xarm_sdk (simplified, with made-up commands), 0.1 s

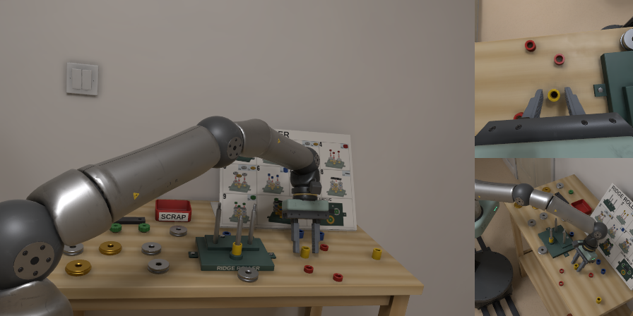R 689 -138 862, -30 -32 -90, -72 69 0, 40. Base. Camera -213 -494 1319, 81 53 -25, 57 -81 12
arm.set_servo_cartesian([688.7, -138.3, 862.4, -179.9, -26.0, -134.0])
arm.set_gripper_position(309)
base.move(0.0, 0.0, 0.0)

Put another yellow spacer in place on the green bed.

arm.set_servo_cartesian([688.7, -138.3, 859.4, -179.9, -25.9, -134.1])
base.move(0.1, 0.0, 0.0)
